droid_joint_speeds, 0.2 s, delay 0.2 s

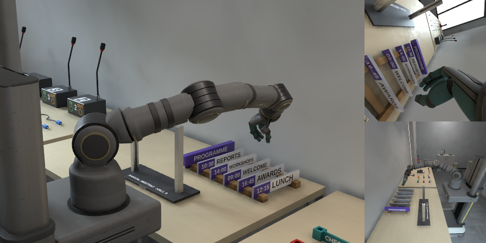R joints 35 70 55 51 -8 53 -110, 674 -6 163, 48 0 -88, 4 100 2, 18, tips 13 24 105, 20 54 105, 5 54 105. Torso joints 532. Base. Camera -556 -958 698, 65 70 -30, 74 -68 1

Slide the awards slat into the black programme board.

[-0.01, 0.11, -0.02, -0.03, -0.01, -0.05, -0.07, 0.77, 0.000, 0.000, 0.000, 0.000, 0.000, 0.000, 0.000, 0.000, 0.000, 0.000, 0.000, 0.000, 0.00]
